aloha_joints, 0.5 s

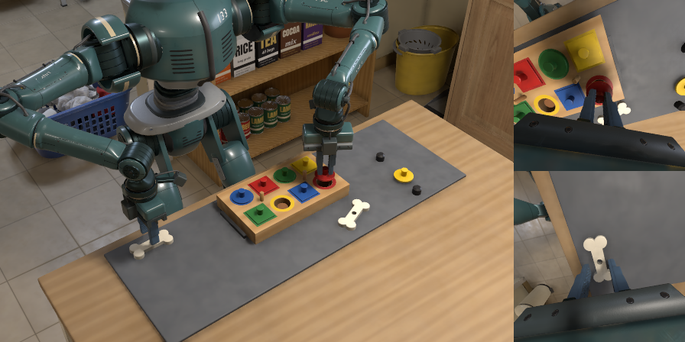R joints 107 69 -119 115 -90 76 -47, 394 -323 48, 0 0 -100, 100 2 0, 33. L joints 99 28 -103 92 97 -81 30, 485 103 86, 0 0 -100, 54 84 0, 15. Torso joints 396. Base. Camera 1353 -683 1073, -63 43 -65, 57 82 -2
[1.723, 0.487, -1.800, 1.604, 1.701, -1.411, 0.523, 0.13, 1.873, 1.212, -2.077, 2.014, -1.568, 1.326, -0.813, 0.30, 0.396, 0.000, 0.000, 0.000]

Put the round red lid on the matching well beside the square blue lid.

[1.683, 0.484, -1.815, 1.600, 1.666, -1.378, 0.527, 0.05, 1.873, 1.212, -2.077, 2.014, -1.567, 1.325, -0.813, 0.30, 0.396, 0.000, 0.000, 0.000]
